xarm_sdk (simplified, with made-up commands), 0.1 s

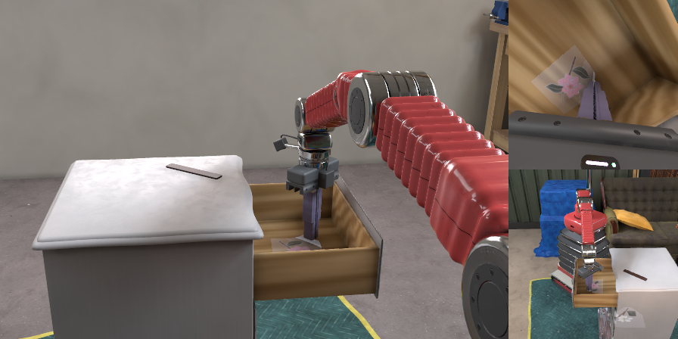R 592 -532 700, 0 0 -100, -9 -100 0, 2. Camera -36 509 1310, 56 -75 -35, -80 -61 0
arm.set_servo_cartesian([591.9, -532.2, 700.4, -179.9, 0.2, -5.1])
arm.set_gripper_position(10)

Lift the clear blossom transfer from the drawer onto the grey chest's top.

arm.set_servo_cartesian([592.6, -525.2, 722.0, -179.9, 0.3, -5.1])
arm.set_gripper_position(2)
